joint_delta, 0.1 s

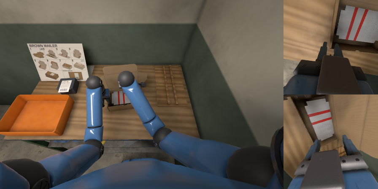R joints -34 25 100 -12 -100 -65, 567 61 1016, 46 6 -89, 89 6 46, 76. L joints 0 14 105 0 -113 3, 523 216 933, 11 -1 -99, 5 -100 1, 26. Torso joints 711. Base. Head -3 56. Camera 101 -3 1625, 56 -3 -83, -5 -100 0

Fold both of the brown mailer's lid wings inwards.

R615505516642440525464 L593512524612500295514 B500500500
